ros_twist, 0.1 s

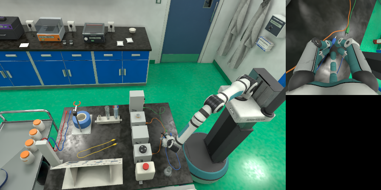R 600 127 42, 0 -66 -75, -95 24 -21, 25, tips 0 -20 147, 19 -6 147, 12 16 147, -12 17 147, -19 -6 147. Base. Camera 967 848 1330, -12 -70 -71, -99 10 8

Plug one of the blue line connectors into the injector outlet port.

twist: {linear: {x: -0.005, y: -0.085, z: -0.045}, angular: {x: 0.00, y: 0.00, z: 0.00}}
gripper: {position: 0.025}
thumb: {thumb_x: 0.000, thumb_y: 0.000, thumb_z: 0.000}
index: {index_x: 0.000, index_y: 0.000, index_z: 0.000}
middle: {middle_x: 0.000, middle_y: 0.000, middle_z: 0.000}
ring: {ring_x: 0.000, ring_y: 0.000, ring_z: 0.000}
little: {little_x: 0.000, little_y: 0.000, little_z: 0.000}
cmd_vel: {linear: {x: 0.000, y: 0.000}, angular: {z: 0.00}}
